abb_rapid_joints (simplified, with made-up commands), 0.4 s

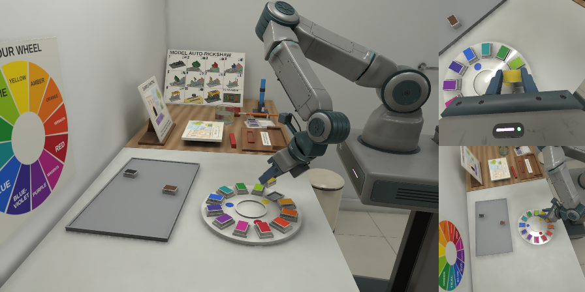R joints 7 64 65 137 80 -92 165, 393 163 80, 49 -38 -78, -61 -79 1, 36. Torso joints 536. Base. Camera 421 924 463, 13 -92 -37, -99 -16 4
MoveAbsJ [7.4,64.3,65.0,137.1,79.8,-91.9,164.5], v10, fine, tool0;
g_MoveTo 36.3;
Set_torso [535.7];
Set_base [0.0,0.0,0.0];

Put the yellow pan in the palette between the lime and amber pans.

MoveAbsJ [5.7,66.5,62.6,140.0,79.1,-93.0,170.5], v80, fine, tool0;
g_MoveTo 31.9;
Set_base [0.1,0.0,0.0];
